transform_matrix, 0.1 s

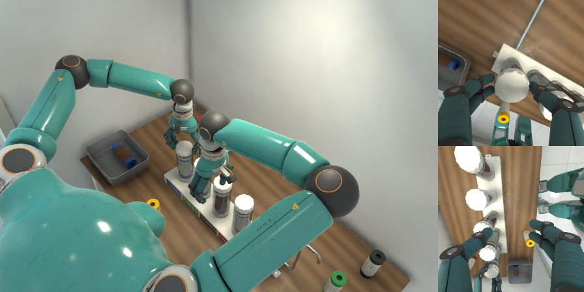R 350 -60 302, 0 1 -100, -98 20 0, 61, tips 0 -40 146, 12 38 147, -12 38 147. L 488 157 202, 0 1 -100, 23 -97 -1, 55, tips 0 37 146, 12 -35 147, -12 -35 147. Base. Camera -143 -412 1128, 56 38 -73, 60 -80 4
right matrix: -0.198 -0.980 -0.002 0.350 -0.980 0.198 0.005 -0.060 -0.005 0.003 -1.000 0.302; gripper: 0.061; thumb: 0.000 -0.040 0.146; index: 0.012 0.038 0.147; middle: -0.012 0.038 0.147
left matrix: 0.974 0.227 0.005 0.488 0.227 -0.974 0.009 0.157 0.007 -0.007 -1.000 0.202; gripper: 0.055; thumb: 0.000 0.037 0.146; index: 0.012 -0.035 0.147; middle: -0.012 -0.035 0.147
base: 0.000 0.000 0.000

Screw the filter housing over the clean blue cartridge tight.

right matrix: -0.198 -0.980 -0.002 0.350 -0.980 0.198 0.006 -0.059 -0.005 0.003 -1.000 0.302; gripper: 0.062; index: 0.012 0.039 0.147; middle: -0.012 0.039 0.147
left matrix: 0.978 0.207 0.005 0.488 0.207 -0.978 0.009 0.156 0.007 -0.007 -1.000 0.202; gripper: 0.047; thumb: 0.000 0.027 0.143; index: 0.012 -0.029 0.145; middle: -0.012 -0.029 0.145
